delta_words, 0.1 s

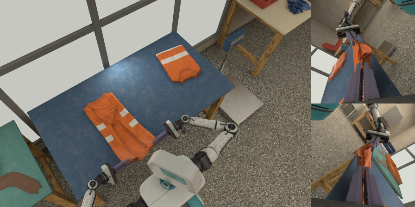R 36 1528 562, -79 24 -56, -54 -71 46, 6. L -137 1532 433, 74 23 63, 31 71 -63, 4. Base. Camera 1684, 2 87 49, 100 -3 0

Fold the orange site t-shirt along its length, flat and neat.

R up 19 tipnear 3 open 1 L up 19 tipnear 1 tipright 3 close 4
